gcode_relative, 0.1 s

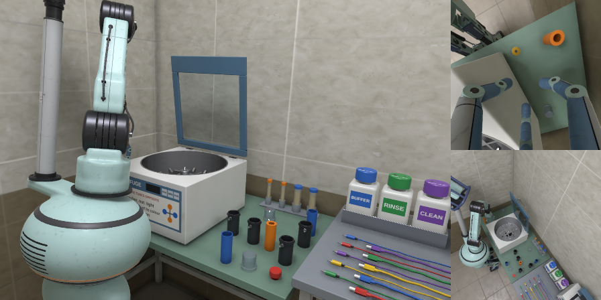R 235 300 913, 0 0 -100, 80 60 0, 52, tips 0 -34 147, 30 17 147, -29 17 146. Base. Camera -602 -764 1296, 82 52 -24, 54 -84 4

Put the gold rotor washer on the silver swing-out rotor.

G91 G1 X-10.7 Y-0.1 Z-25.3 A-0.1 B0.3 C-1.7 S52.2
